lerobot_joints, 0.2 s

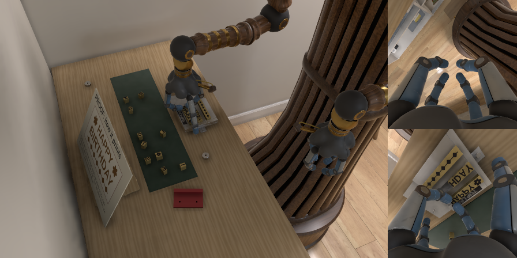R joints -35 -8 25 109 4 -102 14, 474 -194 848, 0 0 -100, 100 -6 0, 11, tips 0 -15 163, 120 0 176, 0 16 163, -115 0 177. L joints -5 -50 1 137 1 -87 94, 177 240 874, 0 0 -100, -1 -100 0, 34, tips 0 27 179, 27 0 179, 0 -27 178, -27 0 179. Torso joints 558. Base. Camera 826 639 1844, -27 -57 -78, -91 42 0
{"right_j1.pos": -34.7, "right_j2.pos": -8.3, "right_j3.pos": 24.6, "right_j4.pos": 109.2, "right_j5.pos": 3.5, "right_j6.pos": -101.7, "right_j7.pos": 14.5, "right_grip.pos": 6, "right_thumb_x.pos": 0.0, "right_thumb_y.pos": -14.7, "right_thumb_z.pos": 163.2, "right_index_x.pos": 120.4, "right_index_y.pos": 0.3, "right_index_z.pos": 175.6, "right_middle_x.pos": -0.1, "right_middle_y.pos": 15.8, "right_middle_z.pos": 163.3, "right_ring_x.pos": -114.9, "right_ring_y.pos": 0.0, "right_ring_z.pos": 176.7, "left_j1.pos": -5.0, "left_j2.pos": -49.9, "left_j3.pos": 1.3, "left_j4.pos": 137.4, "left_j5.pos": 1.1, "left_j6.pos": -87.3, "left_j7.pos": 93.6, "left_grip.pos": 17, "left_thumb_x.pos": 0.0, "left_thumb_y.pos": 26.9, "left_thumb_z.pos": 178.8, "left_index_x.pos": 26.5, "left_index_y.pos": 0.0, "left_index_z.pos": 178.6, "left_middle_x.pos": 0.0, "left_middle_y.pos": -26.6, "left_middle_z.pos": 178.5, "left_ring_x.pos": -27.1, "left_ring_y.pos": 0.1, "left_ring_z.pos": 179.3, "t1.pos": 558.3, "forward.pos": 0.0, "left.pos": 0.0, "turn_left.pos": 0.0}

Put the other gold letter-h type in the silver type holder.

{"right_j1.pos": -34.7, "right_j2.pos": -8.2, "right_j3.pos": 24.5, "right_j4.pos": 109.2, "right_j5.pos": 3.6, "right_j6.pos": -101.6, "right_j7.pos": 14.5, "right_grip.pos": 0, "right_thumb_x.pos": 0.0, "right_thumb_y.pos": -5.8, "right_thumb_z.pos": 156.0, "right_index_x.pos": 120.0, "right_index_y.pos": 0.3, "right_index_z.pos": 175.8, "right_middle_x.pos": -0.1, "right_middle_y.pos": 1.8, "right_middle_z.pos": 152.8, "right_ring_x.pos": -115.0, "right_ring_y.pos": 0.0, "right_ring_z.pos": 176.6, "left_j1.pos": -5.0, "left_j2.pos": -49.9, "left_j3.pos": 1.3, "left_j4.pos": 137.4, "left_j5.pos": 1.1, "left_j6.pos": -87.3, "left_j7.pos": 93.6, "left_grip.pos": 18, "left_thumb_x.pos": 0.0, "left_thumb_y.pos": 27.1, "left_thumb_z.pos": 178.6, "left_index_x.pos": 26.7, "left_index_y.pos": 0.0, "left_index_z.pos": 178.6, "left_middle_x.pos": 0.0, "left_middle_y.pos": -27.3, "left_middle_z.pos": 178.8, "left_ring_x.pos": -27.4, "left_ring_y.pos": 0.0, "left_ring_z.pos": 178.8, "t1.pos": 558.2, "forward.pos": 0.1, "left.pos": 0.1, "turn_left.pos": 0.0}
